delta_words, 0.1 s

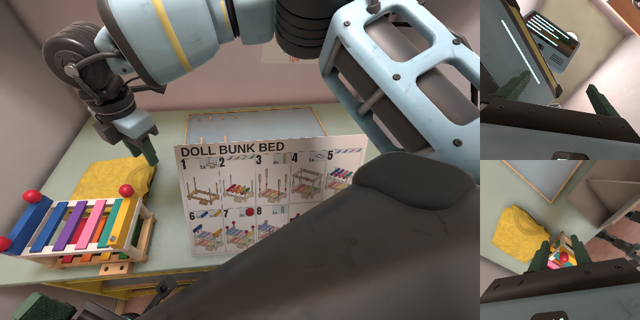R -213 320 283, 0 100 0, 86 0 -51, 42. L -145 243 -10, 17 -98 10, -93 -13 35, 110. Base. Head -30 50. Camera 549, 0 76 64, 100 0 0

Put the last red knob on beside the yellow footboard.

R right 37 down 15 away 52 ccw 13 L right 0
